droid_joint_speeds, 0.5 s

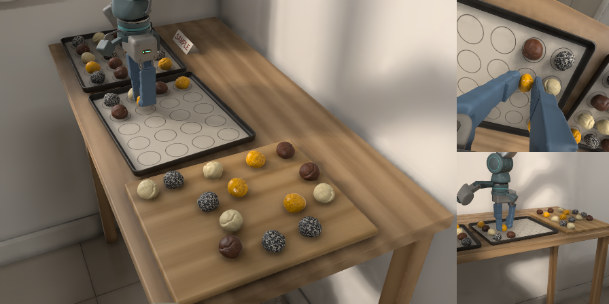R joints -31 65 81 0 35 27, 567 324 31, -1 -1 -100, -7 100 -1, 25. Torso joints 267. Camera 353 -584 555, 34 73 -59, 91 -42 0

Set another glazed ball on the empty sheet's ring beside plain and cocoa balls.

[0.00, 0.03, -0.01, -0.02, -0.03, 0.01, 0.58, 0.000]
